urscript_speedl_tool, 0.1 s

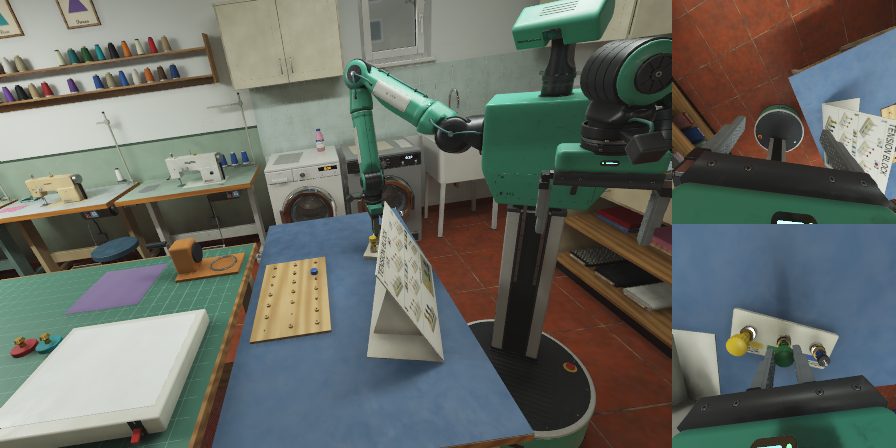R 85 606 1155, 0 100 1, -12 -1 99, 26. L 340 258 417, 0 100 0, -86 0 50, 110. Base. Camera 1511, -5 44 90, 99 12 0

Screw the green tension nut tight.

speedl(in_tool([0.000, 0.000, 0.000, 0.03, 0.01, 2.10]), a=5) # right
rq_move(255) # right
speedl(in_tool([0.000, 0.000, 0.000, 0.00, 0.00, 0.00]), a=5) # left
rq_move(0) # left
set_base([0.000, 0.000, 0.00])
